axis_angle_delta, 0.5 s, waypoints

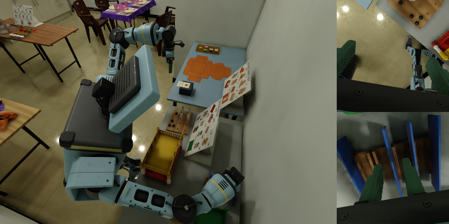R 637 -255 87, -1 0 -100, -90 43 1, 30. L 412 434 482, 0 0 -100, 0 -100 0, 110. Base. Camera 292 -478 1070, 8 65 -75, 99 -13 0

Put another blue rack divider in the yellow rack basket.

right position: 0.4 0.0 -4.4; rotation: -0.11 -0.53 -0.84 0.4
left position: 0.0 0.0 0.0
base: 0.0 0.0 0.0
